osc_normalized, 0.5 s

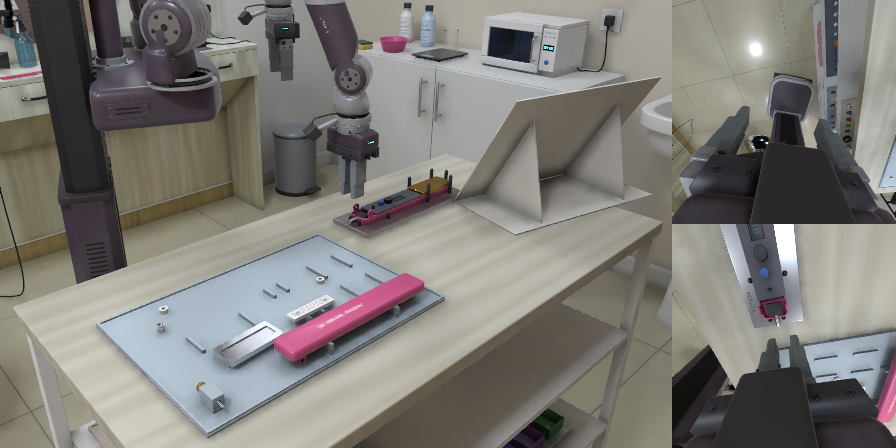R 346 -348 97, 0 1 -100, 38 -92 0, 18. L 333 108 236, 0 0 -100, 0 -100 0, 94. Base. Camera -70 -1414 572, 30 85 -43, 94 -34 0

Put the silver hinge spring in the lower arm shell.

[-0.643, -0.357, 0.001, 0.000, 0.000, 0.000, 0.61, 0.002, -0.001, 0.000, 0.000, 0.000, 0.000, -1.00, 0.000, 0.000, 0.000]
